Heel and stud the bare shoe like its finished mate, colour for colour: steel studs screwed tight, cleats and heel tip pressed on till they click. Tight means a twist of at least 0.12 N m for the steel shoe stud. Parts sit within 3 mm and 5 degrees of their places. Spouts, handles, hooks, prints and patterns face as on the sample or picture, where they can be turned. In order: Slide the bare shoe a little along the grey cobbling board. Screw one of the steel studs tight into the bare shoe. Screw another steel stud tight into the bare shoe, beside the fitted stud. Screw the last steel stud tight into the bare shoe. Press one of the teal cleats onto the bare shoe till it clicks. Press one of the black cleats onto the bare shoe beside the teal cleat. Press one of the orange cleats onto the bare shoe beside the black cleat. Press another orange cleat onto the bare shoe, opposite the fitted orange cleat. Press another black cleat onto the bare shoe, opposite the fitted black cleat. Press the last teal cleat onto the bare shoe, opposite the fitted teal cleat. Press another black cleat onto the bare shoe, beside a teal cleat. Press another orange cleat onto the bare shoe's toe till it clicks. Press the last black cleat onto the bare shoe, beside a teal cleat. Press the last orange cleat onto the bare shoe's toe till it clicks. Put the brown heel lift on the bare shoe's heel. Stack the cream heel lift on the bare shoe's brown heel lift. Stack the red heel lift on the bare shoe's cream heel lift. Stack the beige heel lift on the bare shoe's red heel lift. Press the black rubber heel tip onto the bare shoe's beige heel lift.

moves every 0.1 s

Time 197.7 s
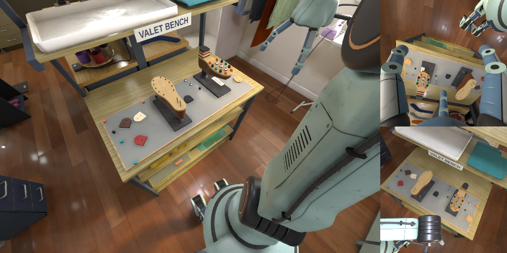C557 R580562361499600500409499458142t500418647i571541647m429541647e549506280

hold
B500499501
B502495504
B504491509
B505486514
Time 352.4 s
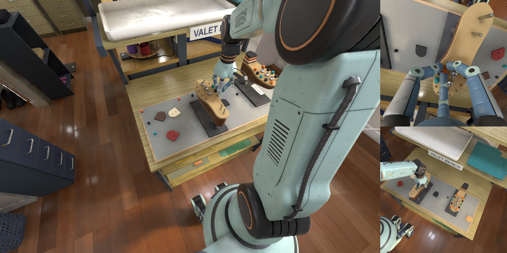C557 R535612373501600500402501483010t500490647i512507647m487508646e541512295

R492509497499497501500
R497506499
R499502500500500500500
R500500500t500507496m512496494
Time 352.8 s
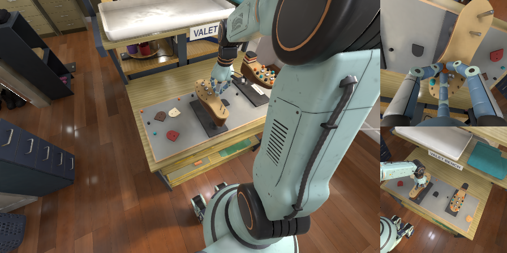C557 R533614373500600500402500481010t500490647i512507647m487508646e540512296

hold
hold
hold
hold
R502501501
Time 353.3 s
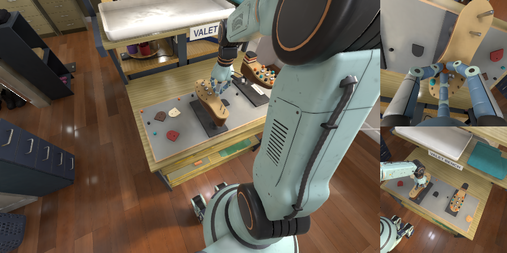C557 R533614373500600500402500481010t500491646i512508647m487508646e540512296

R503503503
R502504502
R501505501
R500505500
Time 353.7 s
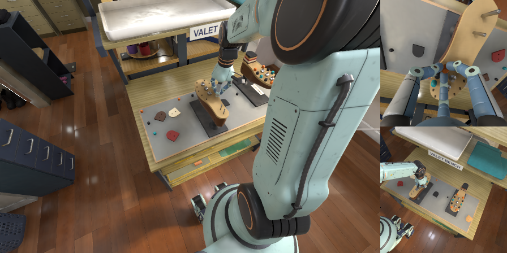C557 R534616374500600500402500481010t500491646i512508647m487508646e541513297

R500505500
R500505500
R500505500
hold
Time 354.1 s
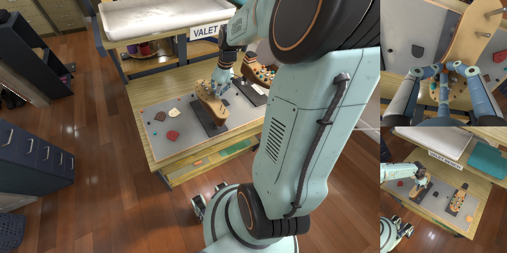C557 R534618374500600500402500481010t500491646i512508647m487508646e540513298

hold
hold
R499499500t500503498i494498497m506497497
R498499500t500501500i499500500m501500500
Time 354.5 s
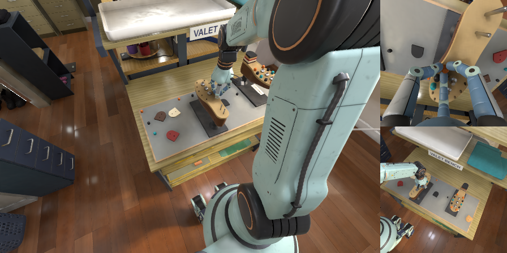C557 R534618374500600500402500481011t500490646i513508647m486508646e540513298

R498499500t500498500i502501500m498501500
R497499500t500496500i503502500m497503500
R498497500t500492499i504503499m495503499
R499495500t500492499i503502500m497502500
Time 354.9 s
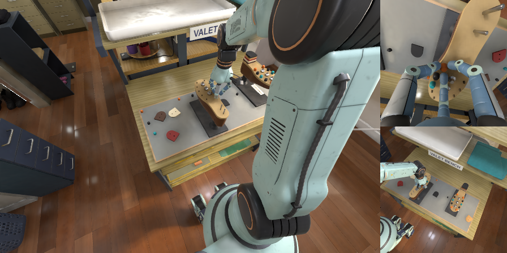C557 R533617374500600500402500481021t500483646i516510646m483511646e540513297

R500491499t500495500i501500500m500499501
R500488500t500499500
R500492500
Rt500501500
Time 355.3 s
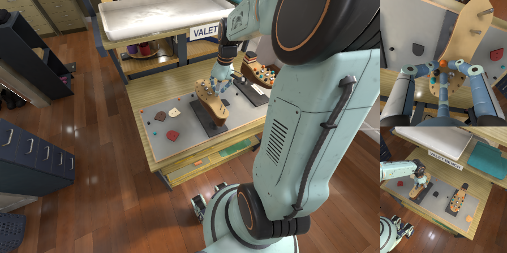C557 R533613373500600500402500481022t500481646i516509647m483510647e540513296

R500500500
hold
Rt500504500i496498500m505497499
R500501500
Rt500504500i496497500m505497500
R500501501t500504500i495497500m504498500
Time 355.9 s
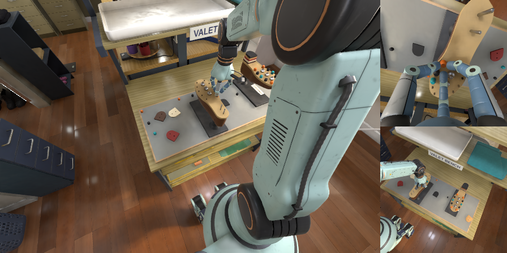C557 R533613373500600500402500481013t500485646i513507647m488507646e540513296

R500501501t500504500m504498500
R500502500t500504500i495497500m505497500
Rt500504500i495497500
R500501500t500504500i495497500m505497500
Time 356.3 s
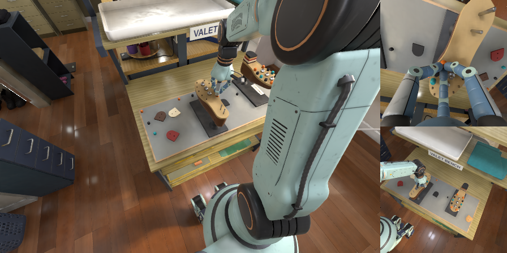C557 R533614374500600500402500481002t500490646i508504647m492504647e540513296

R500502500t500505500i496498499
R500506500t500505500
R500510500t500503498i494497497m505497497
R500512500t500506496i489494494m510495494
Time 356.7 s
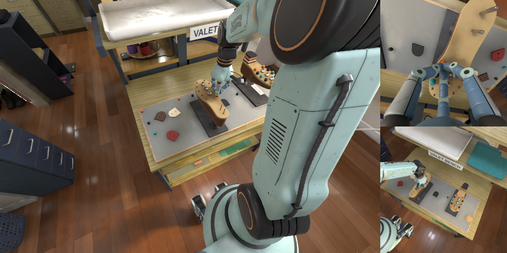C557 R533615374500600500402500481000t500492647i507504647m493503648e540513297

R500515500
R501514500
R502514500
hold
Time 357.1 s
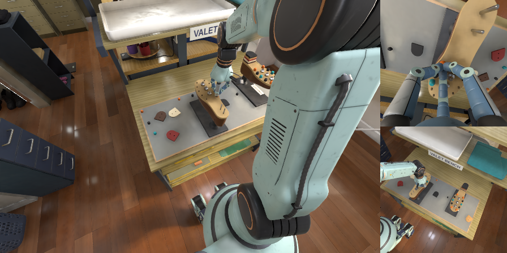C557 R533615374500600501402500481000t500492647i507502647m493502647e540513297

hold
R496499501499501500500t500504498i492497496m508497496
R489485501499502500500t500494500i502503499m498503499
R472481503500504500500t500484500i514509500m486509500
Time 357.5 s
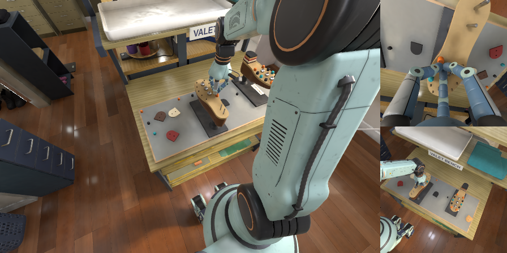C557 R529611374500600500401500483003t500489646i507504646m492504646e540513296

R456487503500505499500t500481500i518511500m483511500
R446499505500506500500
R443509506500506501500t500494500i508505500
R445517505500506501500
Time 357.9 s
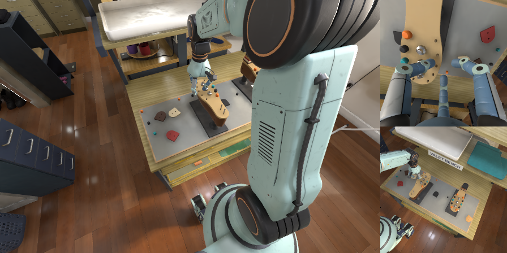C557 R506612376500600500400500492038t500472647i524513647m477513647e533515299

R445522503500506500500
R447526503500505500500
R447529503500505501500
R450531503501506501500
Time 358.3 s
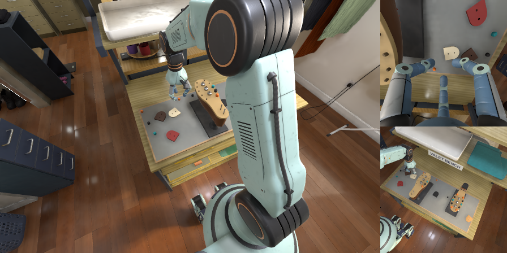C557 R483624377501600499400501501039t500472647i524514647m476514647e522524307

R451533503501506501500
R452535502500505501500
R453536501500505501500
R452536501501506501500
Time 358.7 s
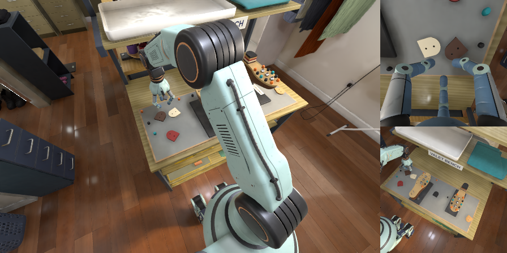C557 R461639377501600499400501509040t500472647i524514647m476514647e509536315

R452533502501506501500
R449527503500505501500
R448521504500505501500
R452515504501506501500
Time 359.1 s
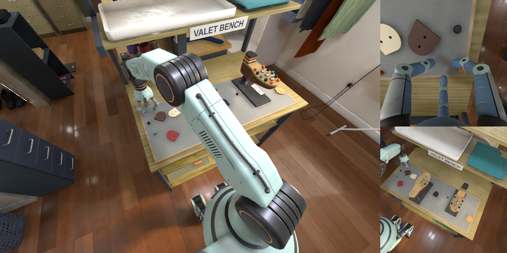C557 R439650378501600499402501518040t500472647i524514647m476514647e495554319

R461509505501506501500
R473507504500504501500
R484507502500502501500
R493504501
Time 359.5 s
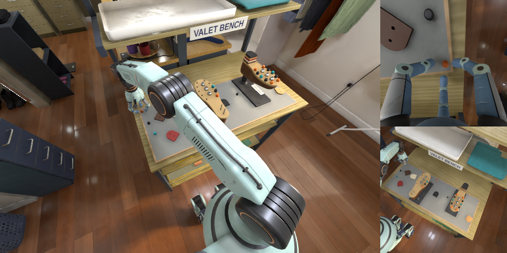C557 R428653379500600499403501523040t500472647i524514647m476514647e488568321

hold
hold
hold
hold
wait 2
